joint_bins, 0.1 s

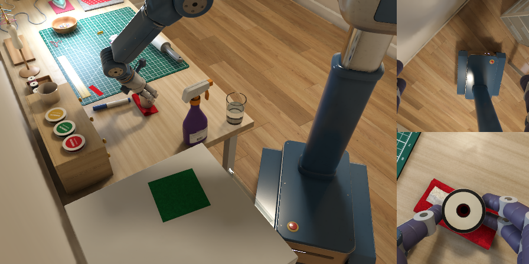R joints 72 65 43 -5 -58 -135, 144 -711 50, -45 15 -88, 32 95 0, 40, tips 0 -29 145, 12 28 146, -12 28 146. L joints 158 0 93 0 -64 90, 546 225 485, 0 0 -100, 0 -100 0, 126, tips 0 75 145, 12 -74 147, -12 -74 147. Torso joints 838. Camera 1030 -306 859, -67 -16 -72, -23 97 0

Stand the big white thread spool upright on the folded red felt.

129 128 129 127 128 129 50 128 123 129 128 132 129 128 132 129 128 128 128 128 128 128 255 128 128 128 128 128 128 128 128 128 128
